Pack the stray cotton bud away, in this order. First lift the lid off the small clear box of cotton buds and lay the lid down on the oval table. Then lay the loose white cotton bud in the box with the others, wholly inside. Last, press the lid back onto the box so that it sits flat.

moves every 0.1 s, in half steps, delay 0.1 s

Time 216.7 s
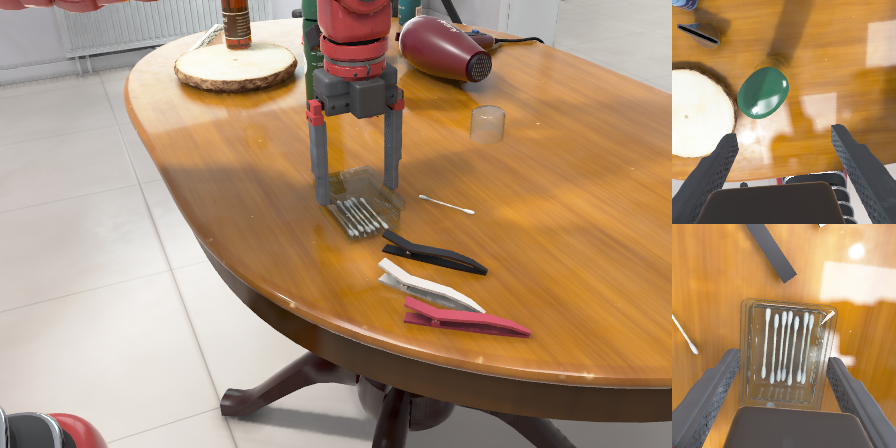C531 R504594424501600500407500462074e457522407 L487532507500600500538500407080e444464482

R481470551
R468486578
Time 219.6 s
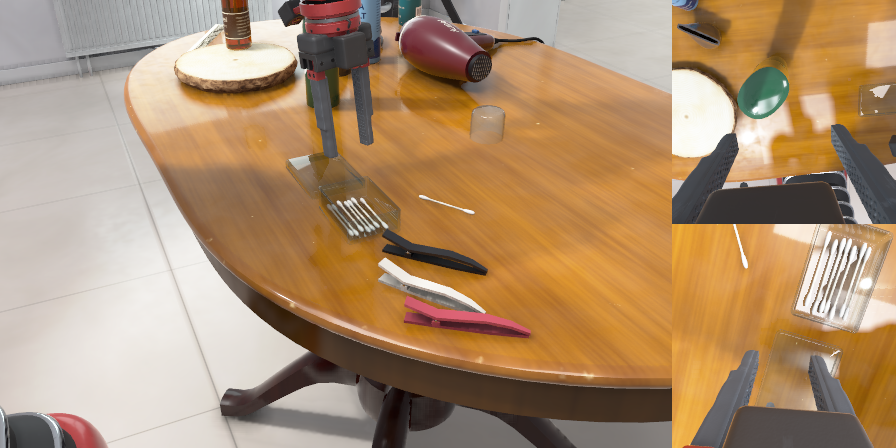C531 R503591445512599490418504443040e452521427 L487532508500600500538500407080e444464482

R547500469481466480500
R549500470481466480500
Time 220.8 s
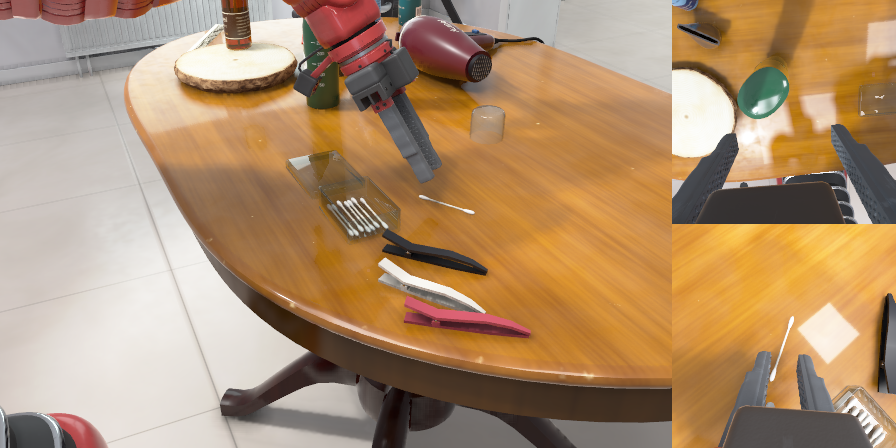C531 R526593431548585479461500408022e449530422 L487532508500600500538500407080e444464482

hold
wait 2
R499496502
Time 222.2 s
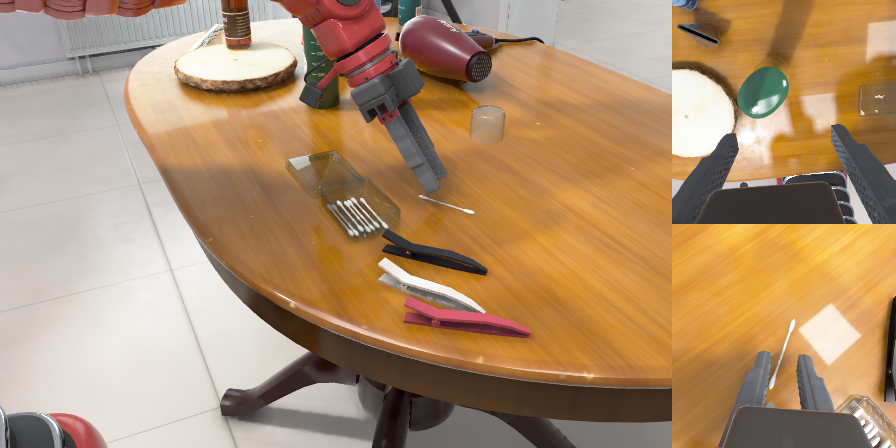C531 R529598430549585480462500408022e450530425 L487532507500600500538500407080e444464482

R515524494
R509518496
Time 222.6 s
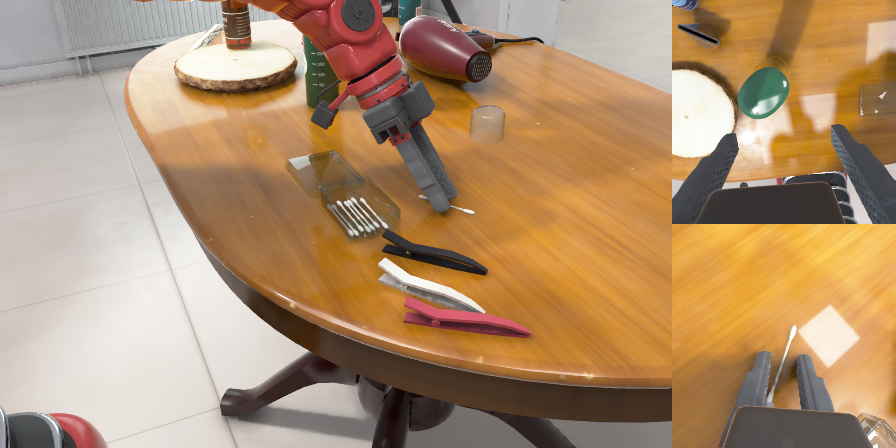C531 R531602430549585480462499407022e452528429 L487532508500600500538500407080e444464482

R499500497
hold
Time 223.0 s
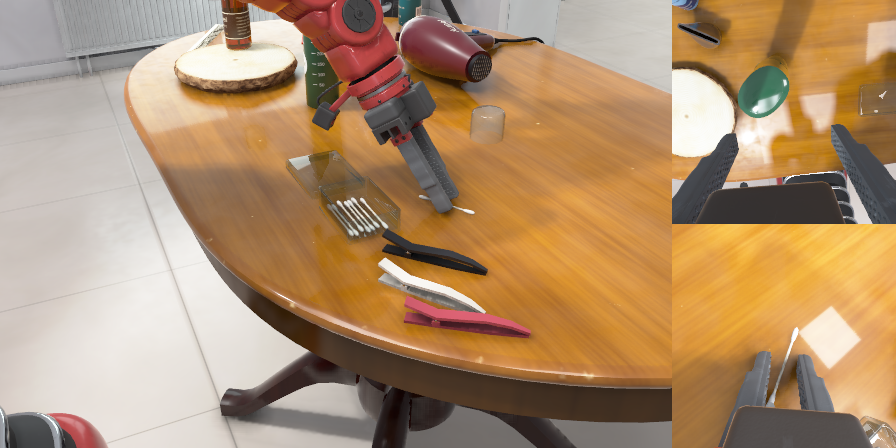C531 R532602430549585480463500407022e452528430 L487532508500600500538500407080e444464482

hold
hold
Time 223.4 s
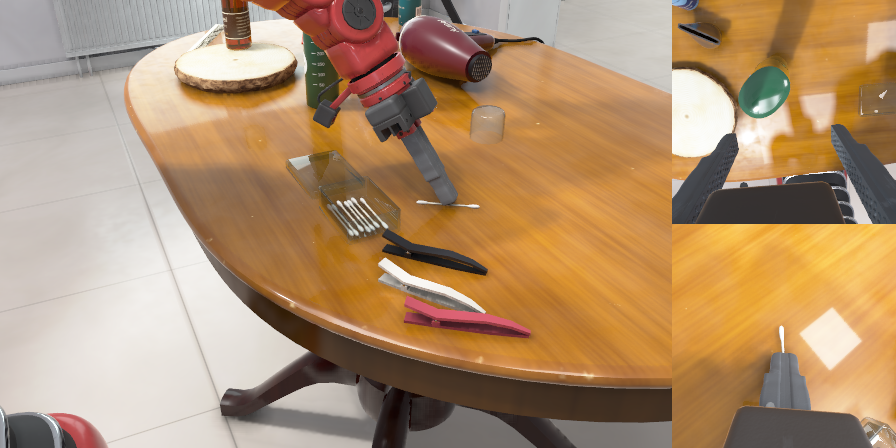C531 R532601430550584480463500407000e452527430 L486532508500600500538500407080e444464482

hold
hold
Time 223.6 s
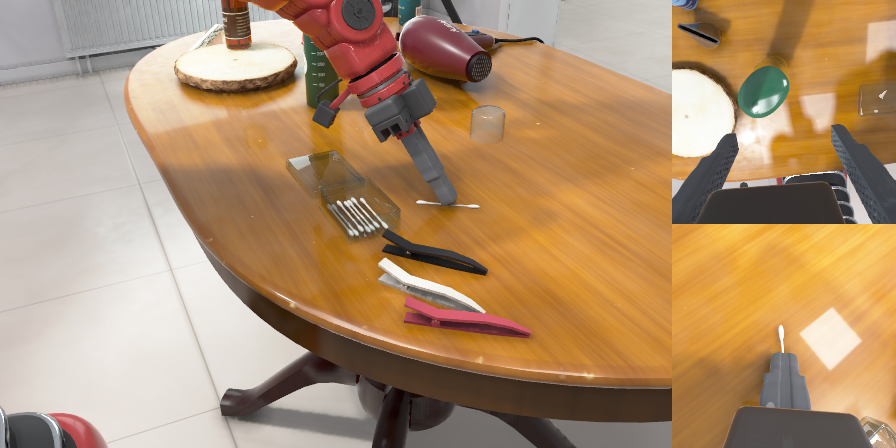C531 R532601430550584480463500407000e452528430 L487532508500600500538500407080e444464482

hold
R497496494e505490507
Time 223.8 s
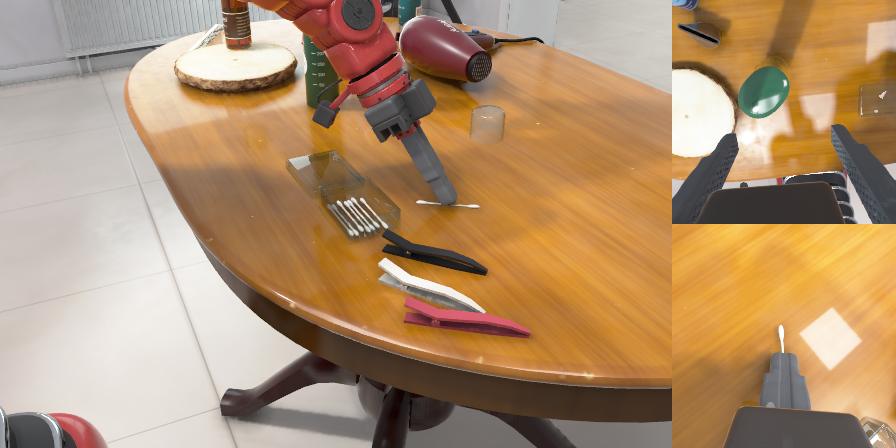C531 R532601430550584480463500407000e452528430 L487532508500600500538500407080e444464482

R497488494501500503500
R493484496502496508500
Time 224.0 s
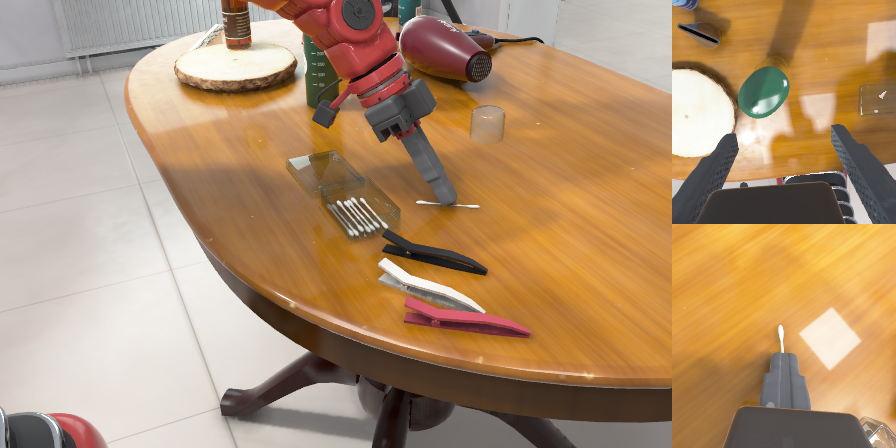C531 R532601429550584480463500407000e452527430 L487532508500600500538500407080e444464482

R490484501504490514522
R488484500506486517500
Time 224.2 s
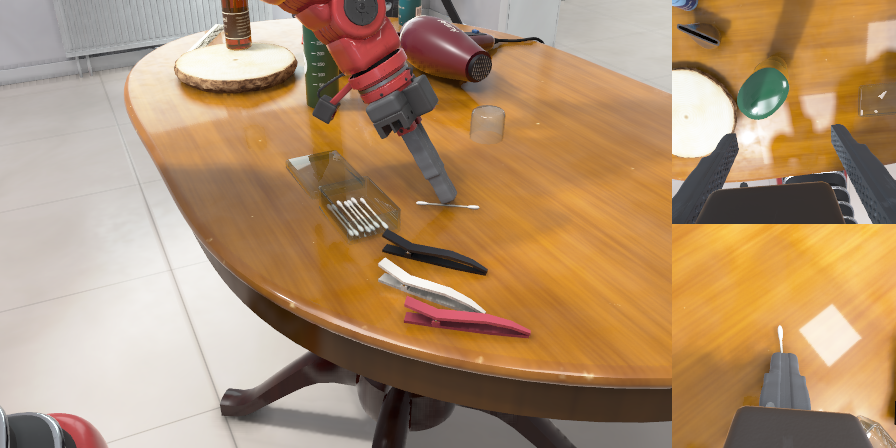C531 R531600429547586481464499407000e452527429 L487532507500600500538500407080e444464482

R490482501507484520500
R488486500507486520500
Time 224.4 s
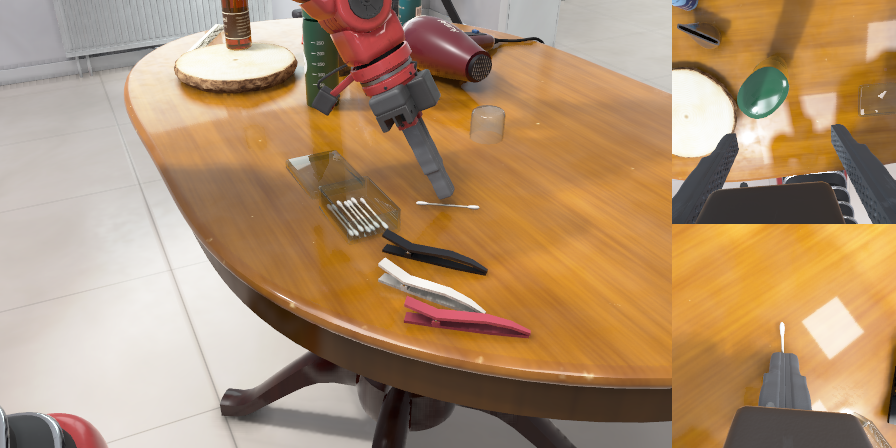C531 R530599430543589485469499405006e453526426 L487532507500600500538500407080e444464482

R490490501505488516500
hold
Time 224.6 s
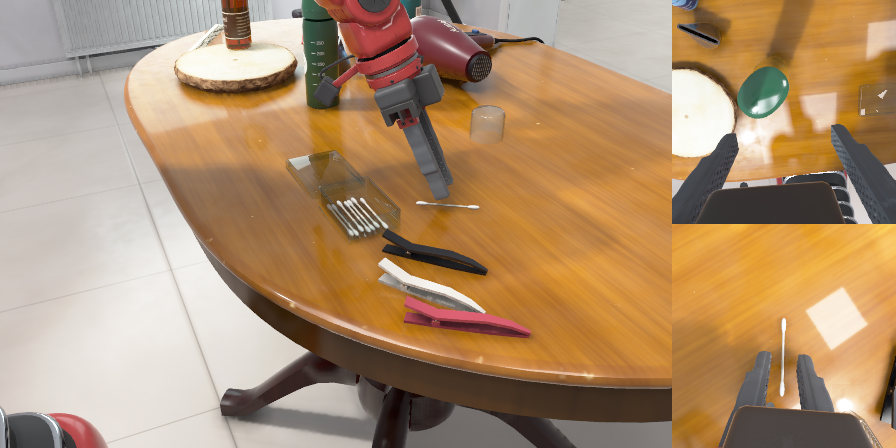C531 R530598430538592489474500404022e456524424 L487532507500600500538500407080e444464482

R496494500
R497496501502500501500
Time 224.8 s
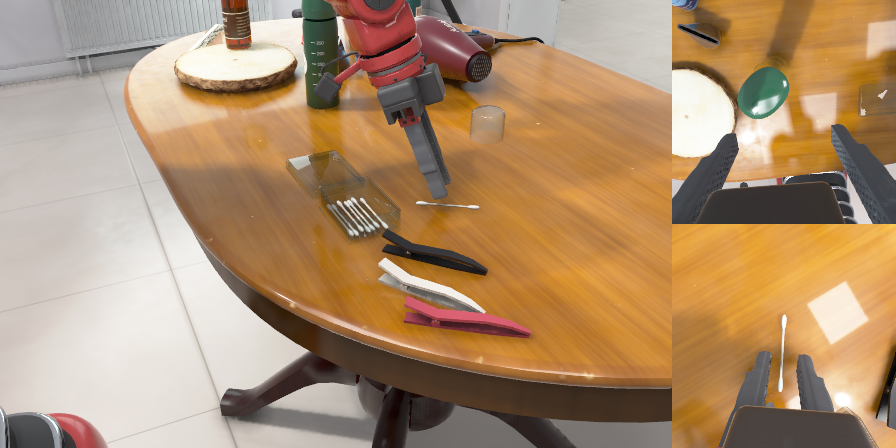C531 R529597430536593490476499403022e457523424 L487532508500600500538500407080e444464482

hold
hold
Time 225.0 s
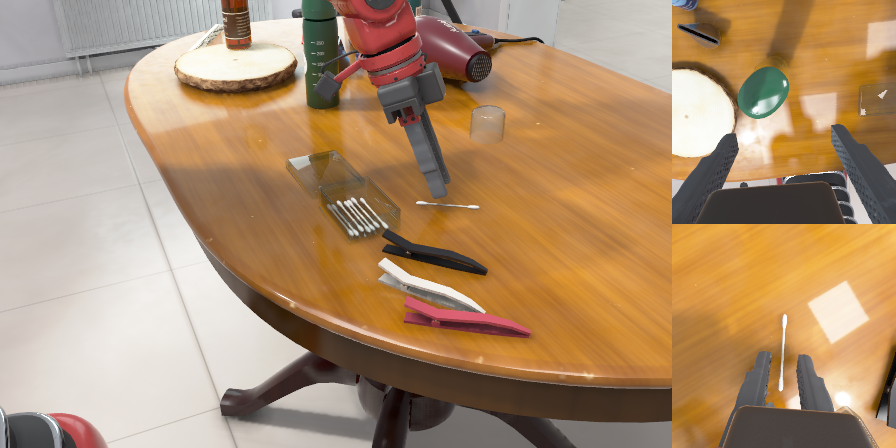C531 R529597430536593491475500403022e457522424 L487532508500600500538500407080e444464482

R504504497501496498500
R508512498501494498500
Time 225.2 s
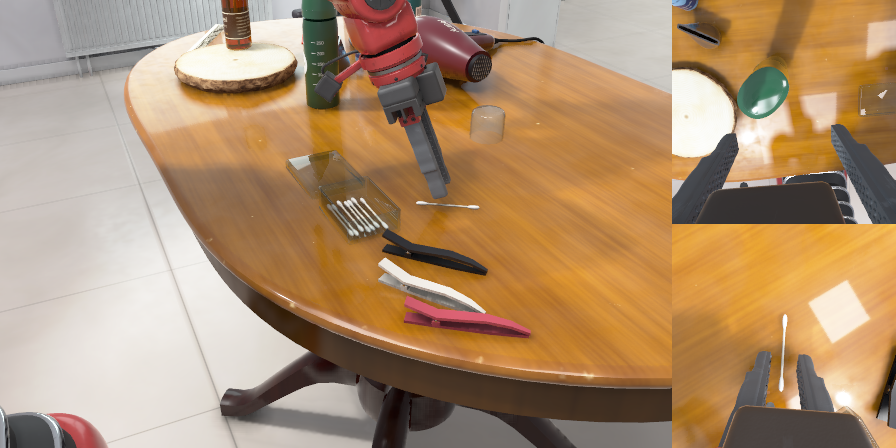C531 R529597430536593491476500403022e457522424 L487532507500600500538500407080e444464482

R508516498
R504514500
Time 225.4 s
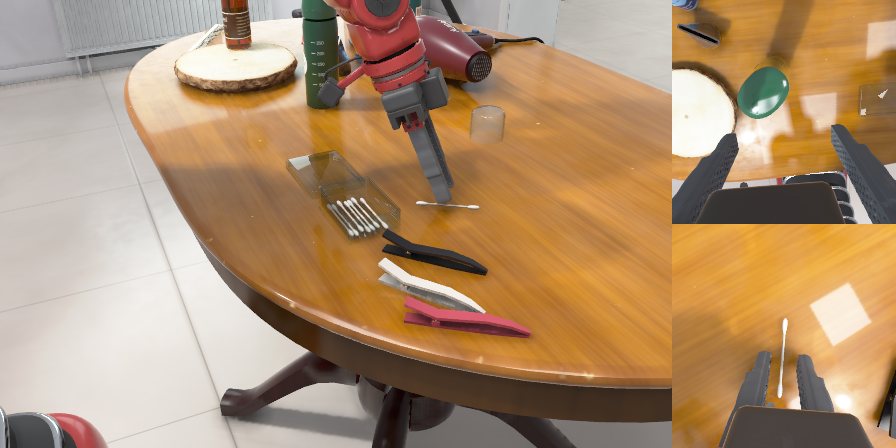C531 R530599429536593492478500403022e458523423 L487532507500600500538500407080e444464482

R505510498
R504512497
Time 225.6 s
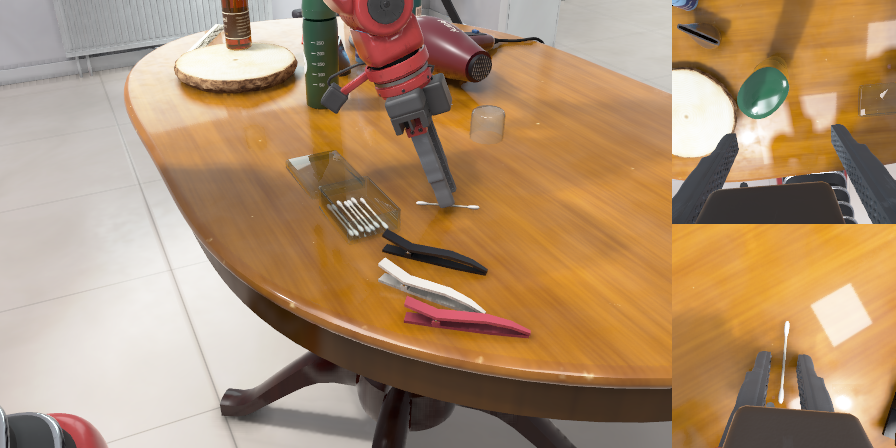C531 R531601430536593492478500402022e459522424 L487532508500600500538500407080e444464482

R501510498
hold
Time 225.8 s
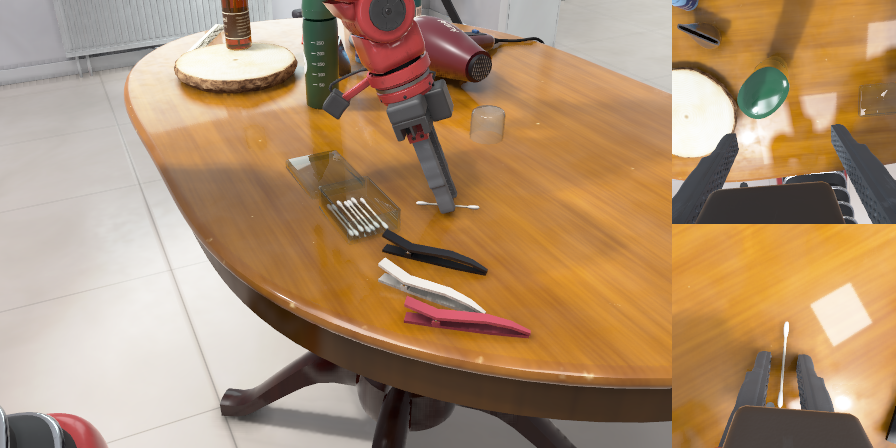C531 R532602429536593492478500402022e460521425 L487532508500600500538500407080e444464482

hold
hold
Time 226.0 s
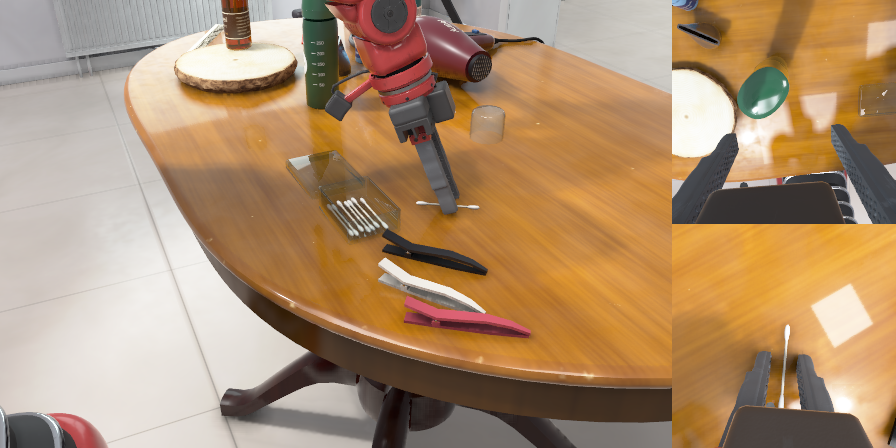C531 R532602429536593492478500402022e461521426 L487532507500600500538500407080e444464482

R496498500500500500478
hold
hold
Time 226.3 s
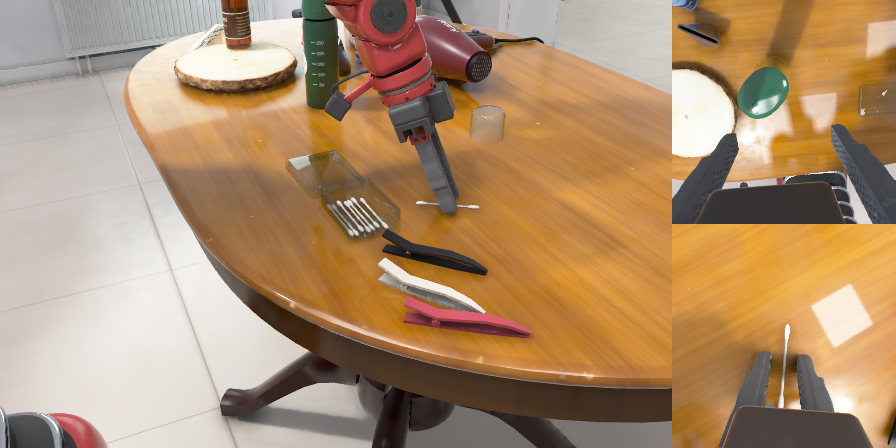C531 R532602429537593492478500402022e461521426 L487532507500600500538500407080e444464482

hold
R496498498
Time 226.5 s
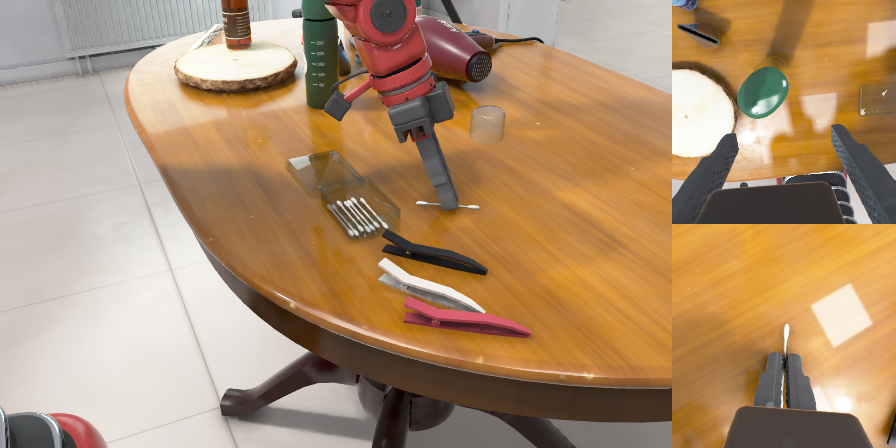C531 R532602429536593492478500402001e461521426 L487532507500600500538500407080e444464482

hold
hold
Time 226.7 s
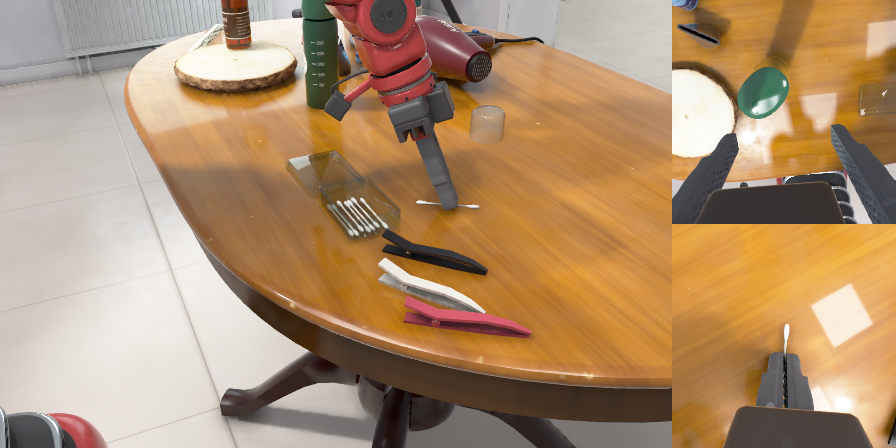C531 R532602430536593492478500402001e461521426 L487532508500600500538500407080e444464482

hold
R496486498
R496472498500502500500
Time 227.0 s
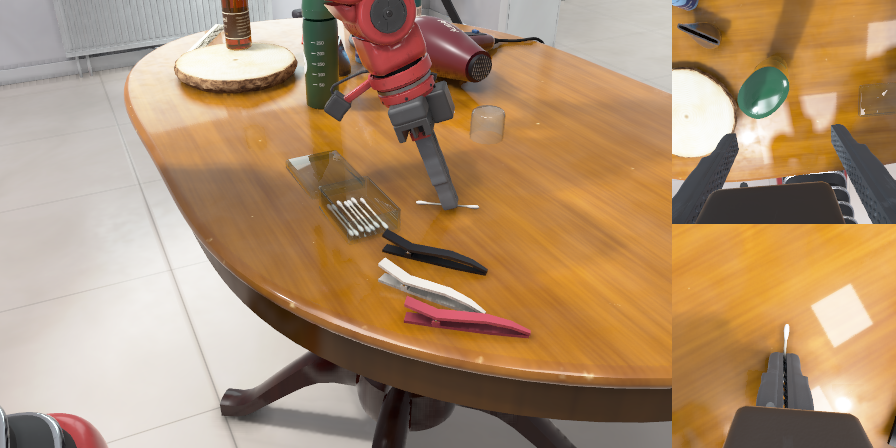C531 R532602429536593492478500402001e461521426 L487532508500600500538500407080e444464482

R498460499500512500500
R496456498500524500500
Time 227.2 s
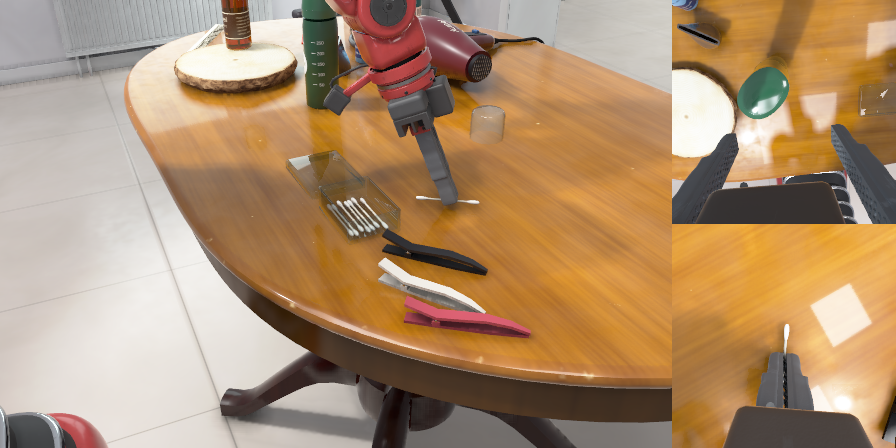C531 R532600429536593492477500403001e460521425 L487532508500600500538500407080e444464482

R492456498500532500500
R487456495498538499500
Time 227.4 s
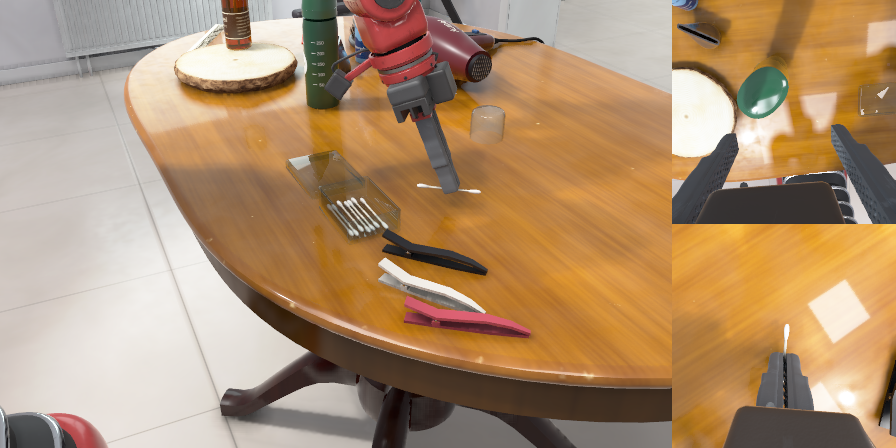C531 R532596429535593489469501405001e460518427 L487532507500600500538500407080e444464482

R473466494498540499500
R462478495500542500500
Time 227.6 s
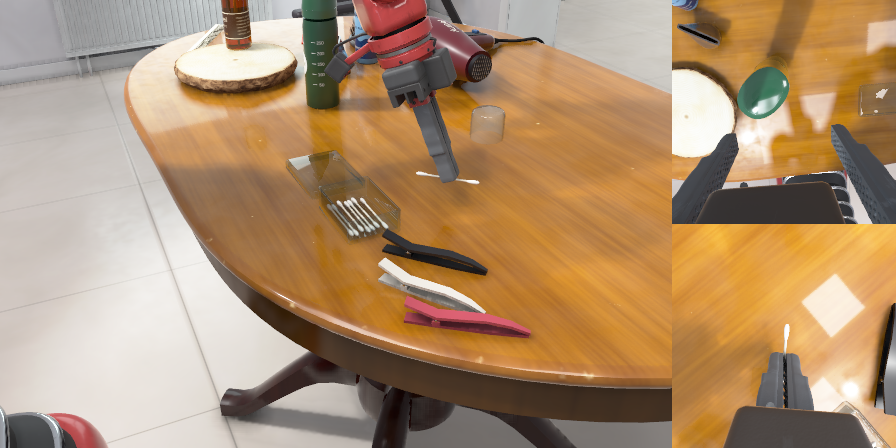C531 R531592429534593485458501409001e460515430 L487532508500600500538500407080e444464482

R449490493499540502500
R442496493499540502500
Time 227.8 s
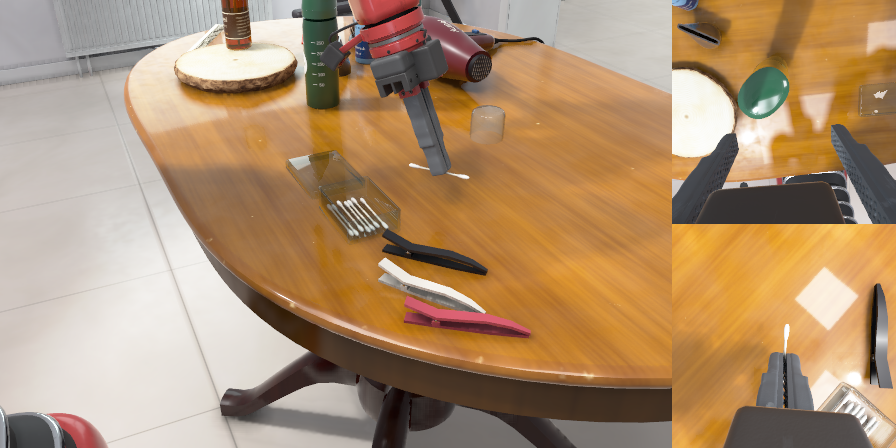C531 R528590428532593481446501416001e458513432 L487532508500600500538500407080e444464482

R440500492499542502500
R440500492499542502500
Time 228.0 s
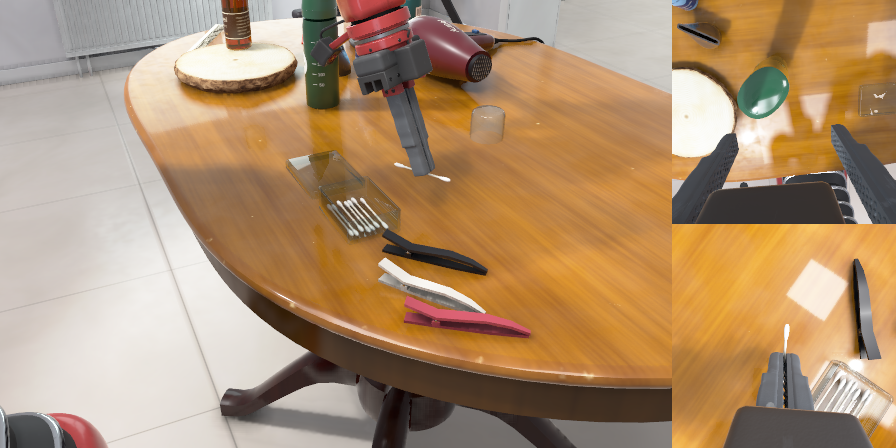C531 R522591428529593477436501423001e456511435 L487532507500600500538500407080e444464482

R439500494497542501500
R440500492497540501500
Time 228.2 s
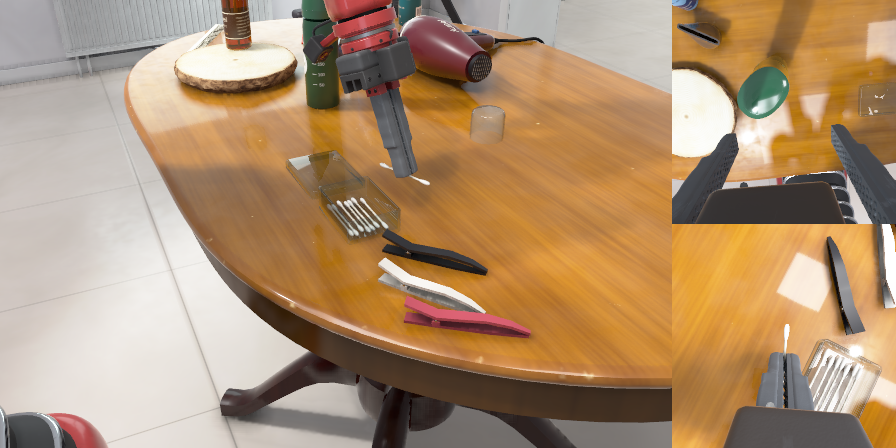C531 R516591427525593472424501435001e452510438 L487532508500600500538500407080e444464482

R439502494497540501500
R442500493500538500500
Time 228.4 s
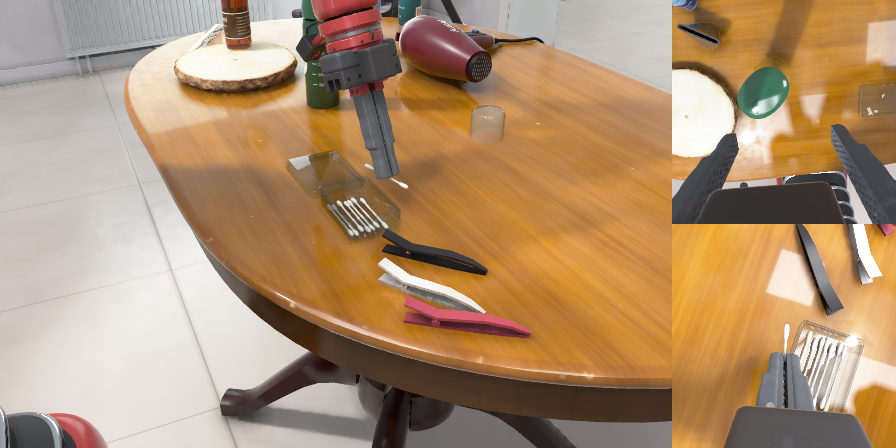C531 R512591427522593469418500443001e451510439 L487532508500600500538500407080e444464482

R451500494500534500500
R460500494499528502500
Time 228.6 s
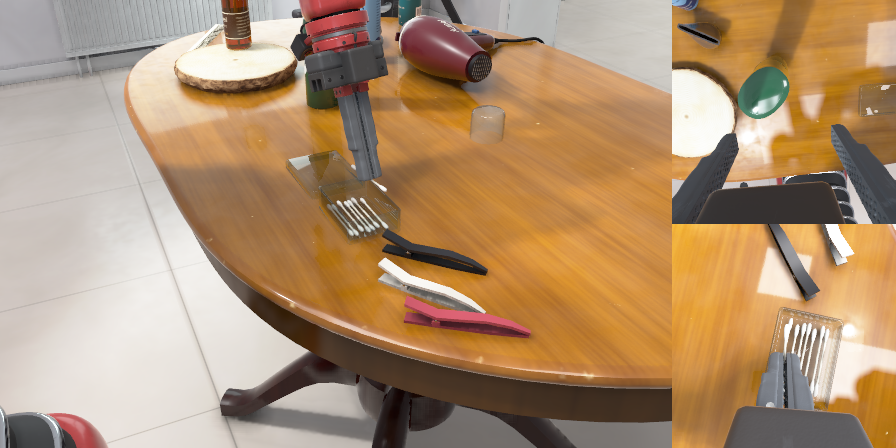C531 R507591427518593467412501453001e449509441 L487532508500600500538500407080e444464482

R475498495
hold
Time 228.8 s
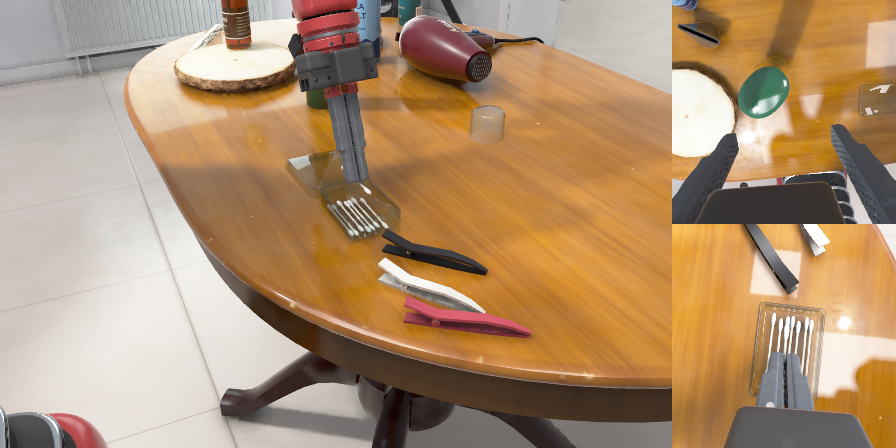C531 R503591426515593466408501461001e447508442 L487532508500600500538500407080e444464482

hold
R498498499
hold
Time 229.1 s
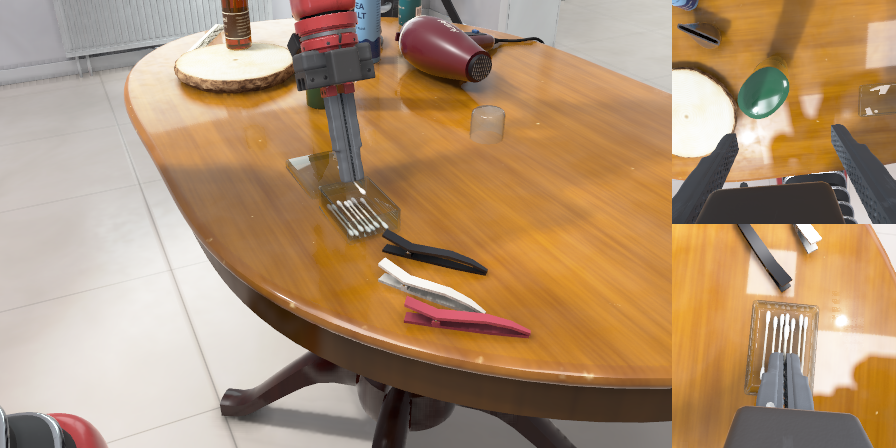C531 R503591426514593465407500462001e447508442 L487532508500600500538500407080e444464482

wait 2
R505508487500502500500
R509518475
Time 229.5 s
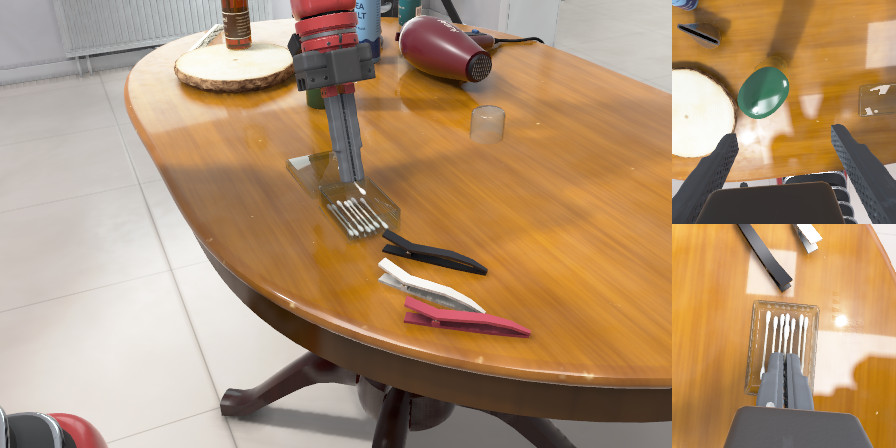C531 R503591426514593465407500462001e447508442 L487532508500600500538500407080e444464482

R508528477
R503530490
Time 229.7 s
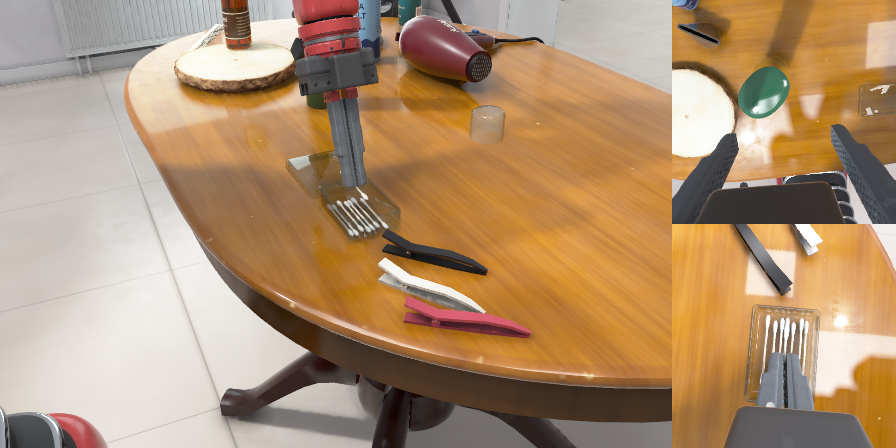C531 R504593424514593465407500463001e449509441 L487532508500600500538500407080e444464482

R499528497501500498500
R496524498
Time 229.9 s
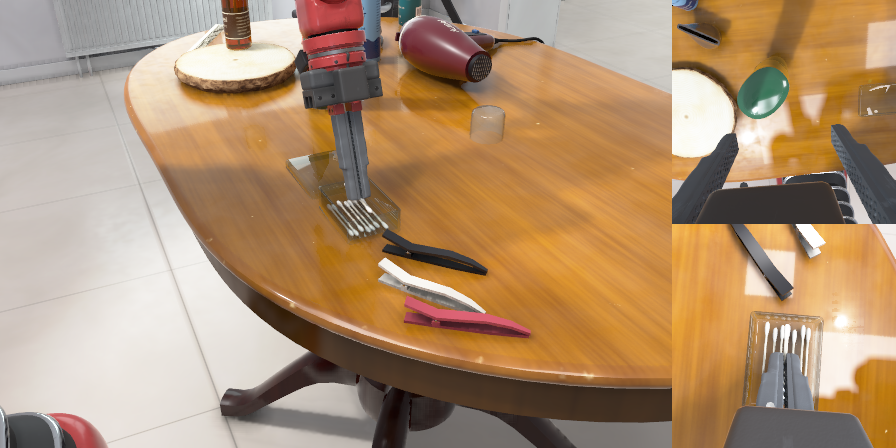C531 R504596423514593465407500463001e450512440 L487532507500600500538500407080e444464482

R496516500
R497506501500500500513
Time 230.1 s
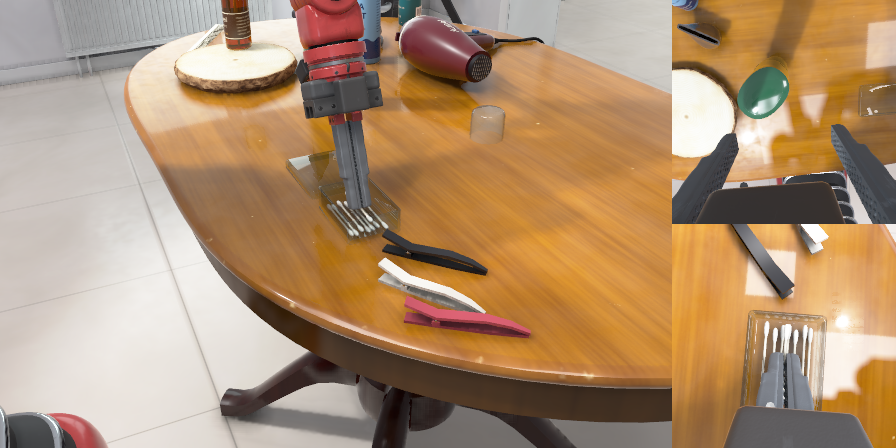C531 R504599423514593465407500463001e450513439 L487532508500600500538500407080e444464482

R500500500
hold
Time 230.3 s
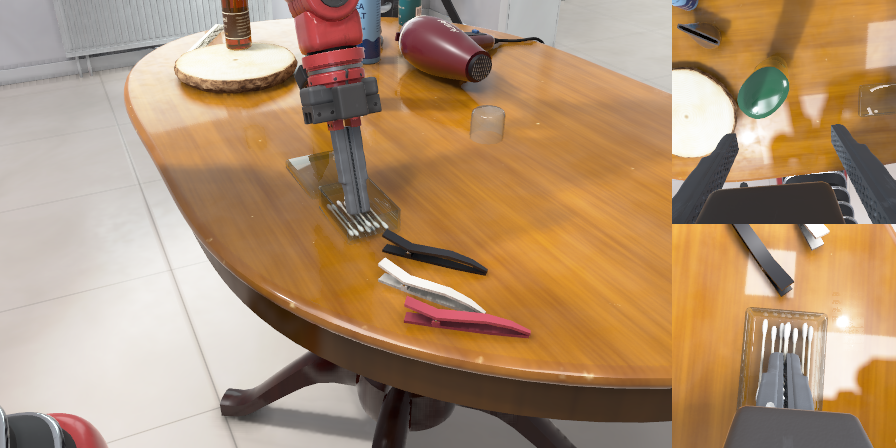C531 R504600423514593465407500463002e450514439 L487532508500600500538500407080e444464482

hold
hold
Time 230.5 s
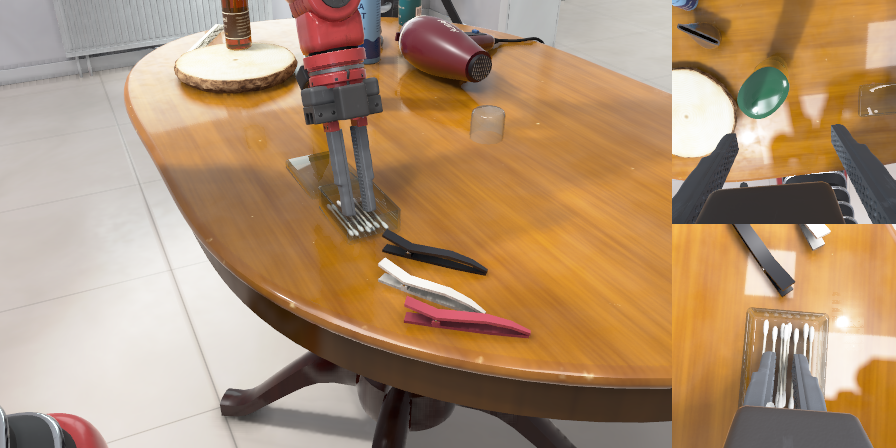C531 R504600423514593465407500463014e450515439 L487532508500600500538500407080e444464482

hold
R496480500
R496462503
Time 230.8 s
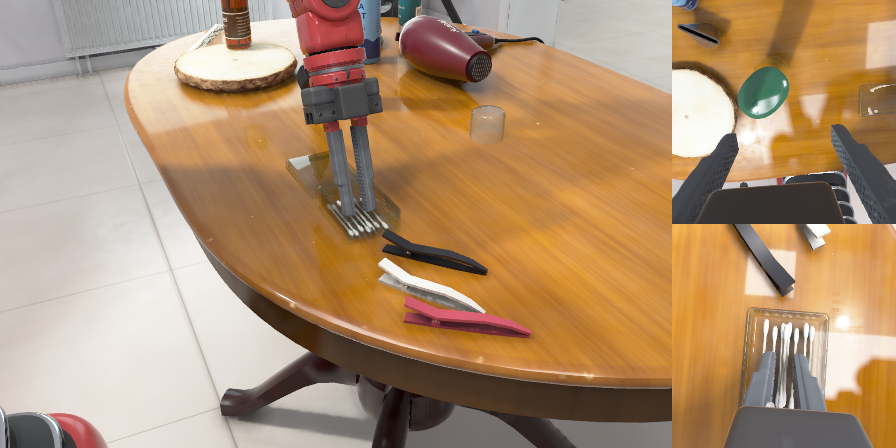C531 R504600423514593465407500463014e450514439 L487532508500600500538500407080e444464482

R493444512506500501500
R486442529511498504540
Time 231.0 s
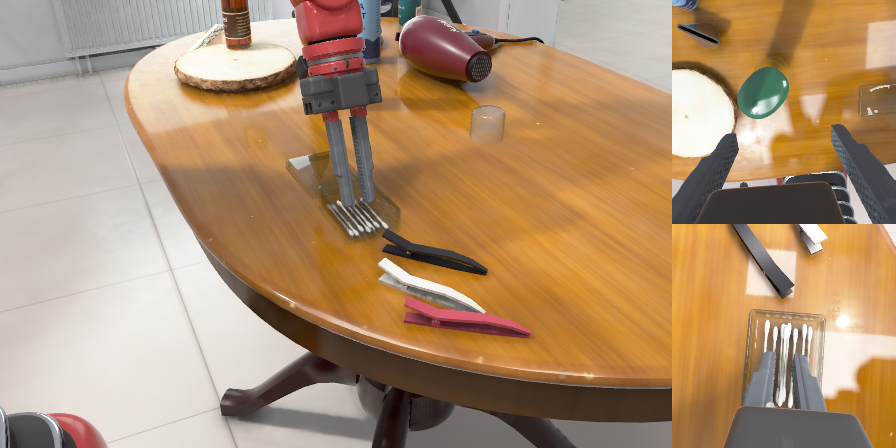C531 R504596423514593466407500463014e450512440 L487532508500600500538500407080e444464482

R474460556520498509540e497460510
R465484584529500514540e502478505
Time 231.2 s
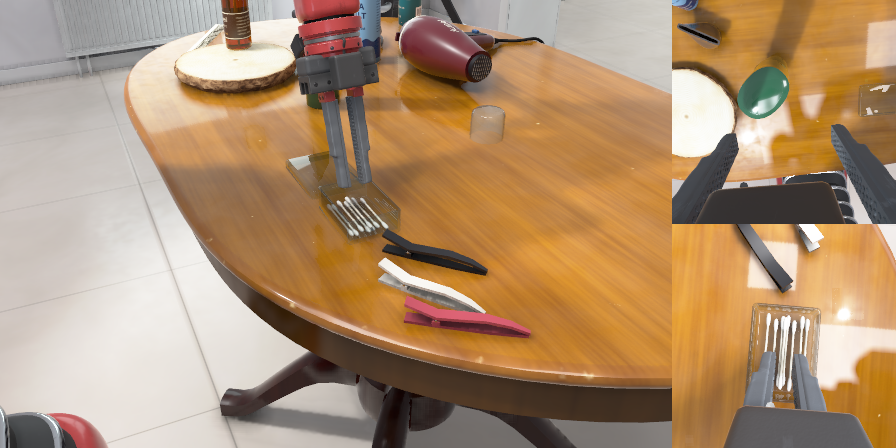C531 R503591426513595470407501463015e449507441 L487532508500600500538500407080e444464482

R460502597535500515540e502492501
R462506598537500516540e509494500
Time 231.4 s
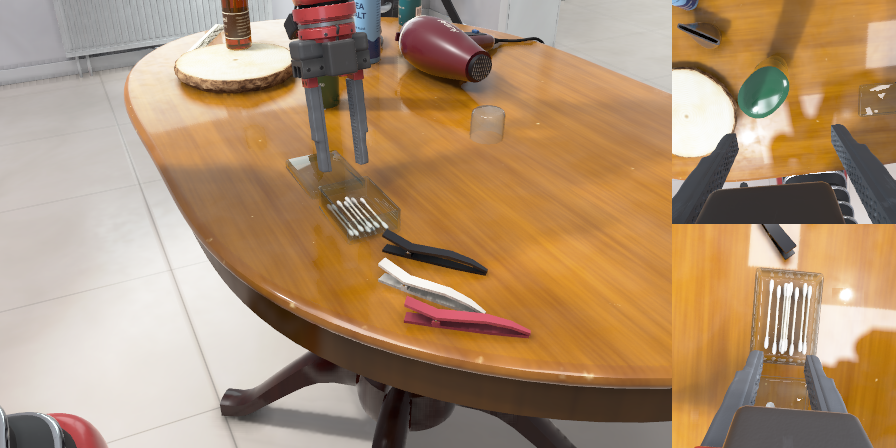C531 R499590435508598480407500463043e448504442 L487532508500600500538500407080e444464482

R468504587532498513530e505502498
R473502570526498510500e505508496
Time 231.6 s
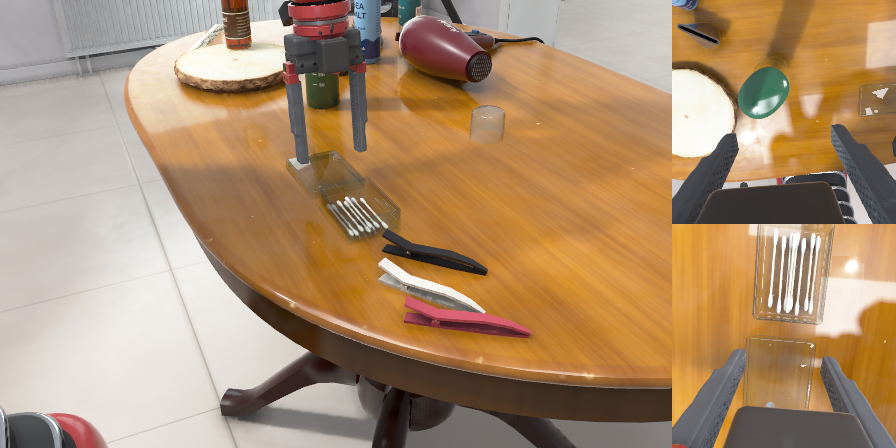C531 R496591444504600491407500462071e448503442 L487532508500600500538500407080e444464482

R482500540
R489500517507500504500
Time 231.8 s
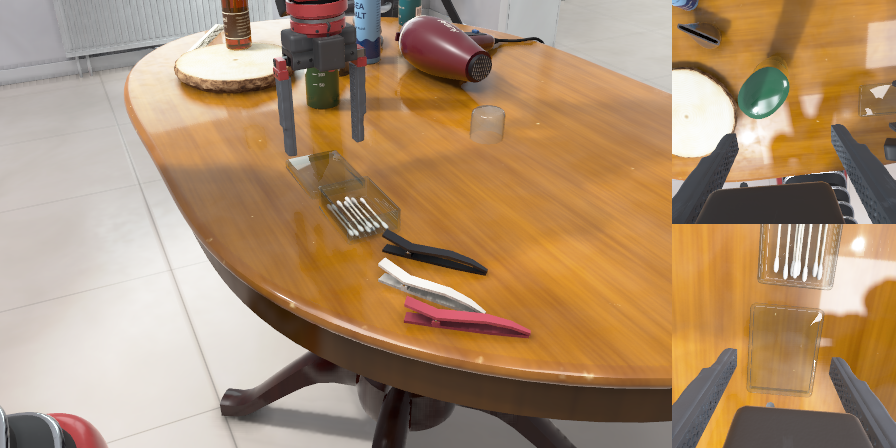C531 R494591450501600499408501462080e448503442 L487532508500600500538500407080e444464482

R495498504
hold
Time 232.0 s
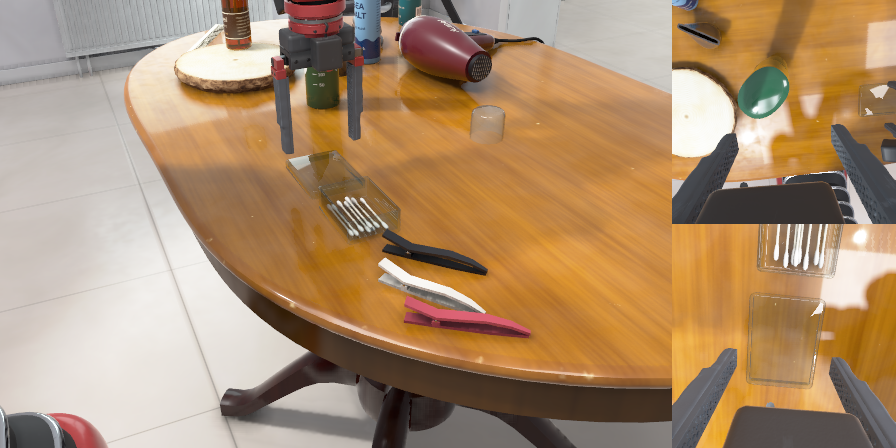C531 R494592451501600500408500462080e448503442 L487532508500600500538500407080e444464482

hold
hold
hold
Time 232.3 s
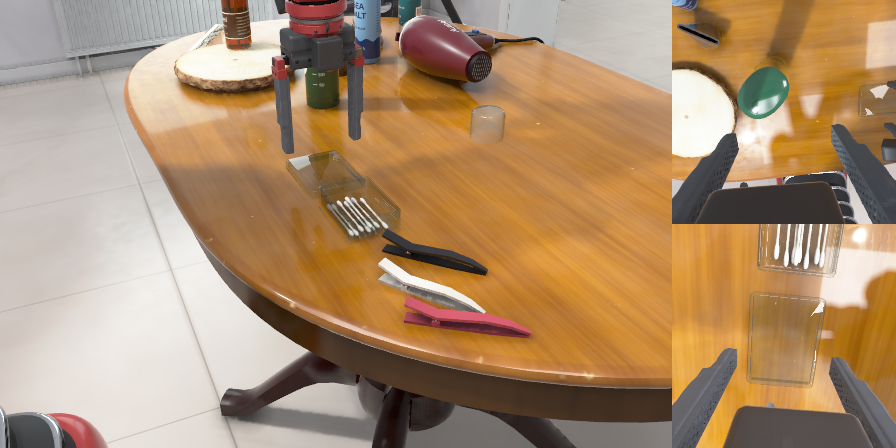C531 R494592451500600500408500462080e448503442 L487532508500600500538500407080e444464482

R497498496
hold
hold
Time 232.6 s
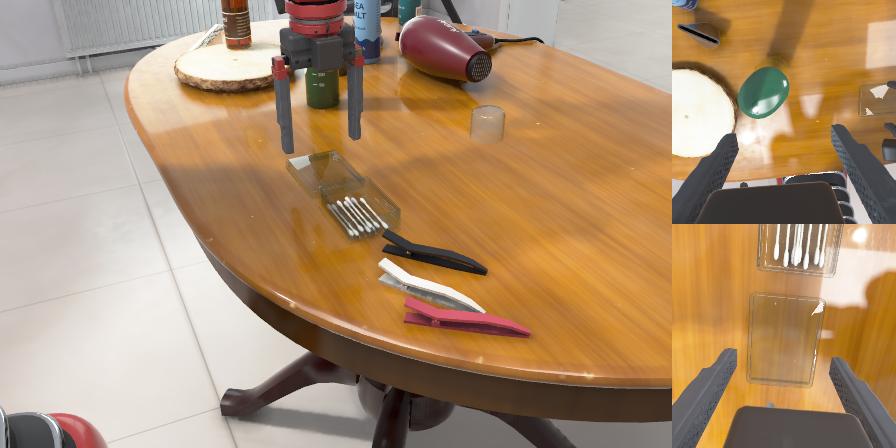C531 R494592451500600500408500462080e448503441 L487532508500600500538500407080e444464482

R496498498
hold
hold
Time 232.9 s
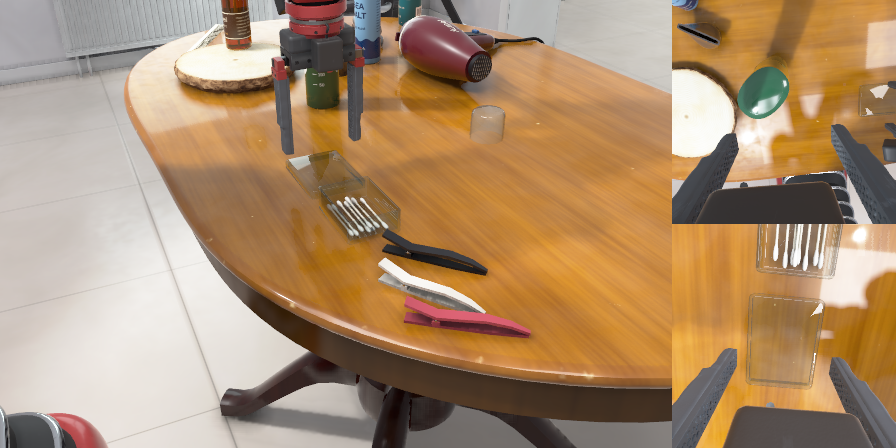C531 R494592451500600500408500462080e448503441 L487532508500600500538500407080e444464482

hold
R500514500
R502532501500502500500
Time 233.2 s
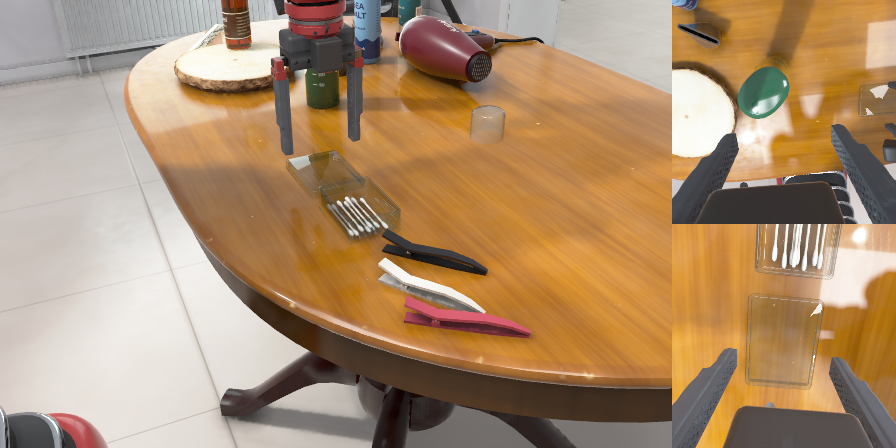C531 R493592451500600500408500462080e448503441 L487532508500600500538500407080e444464482

R502542501
R500540500
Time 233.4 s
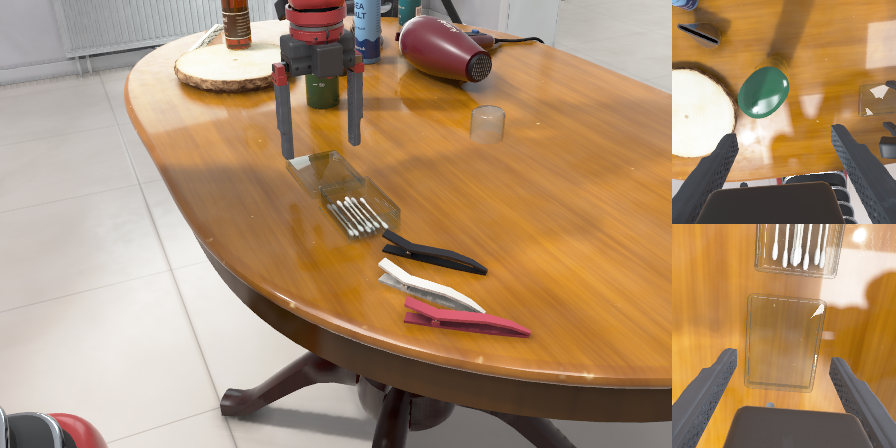C531 R494595451500600500407500462080e449505441 L487532508500600500538500407080e444464482

R500530500
R498520499
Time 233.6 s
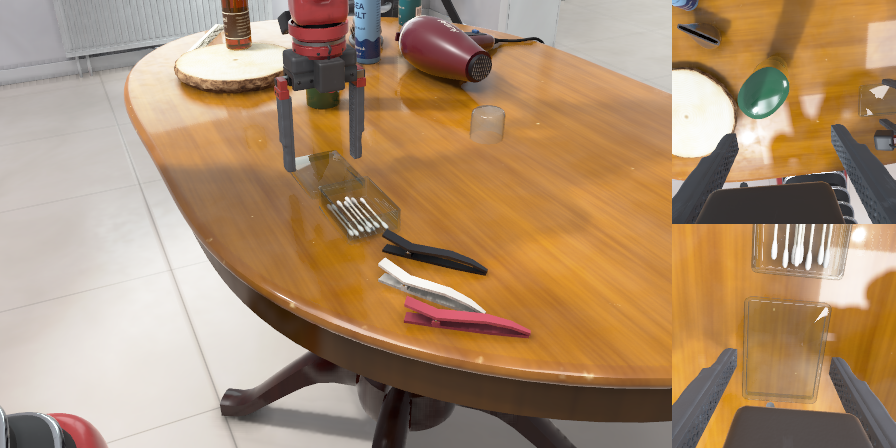C531 R494599451500600500407499463080e450508441 L487532508500600500538500407080e444464482

R498510499
R498504499
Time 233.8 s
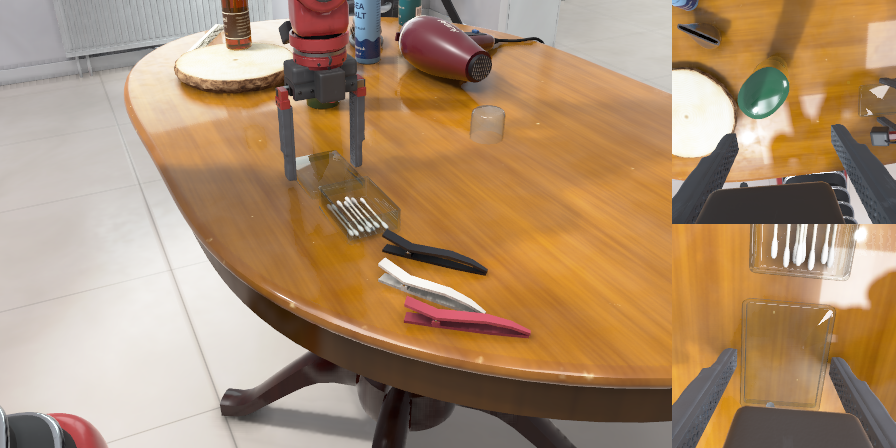C531 R494602451500600500407500463080e450510441 L487532508500600500538500407080e444464482

hold
hold
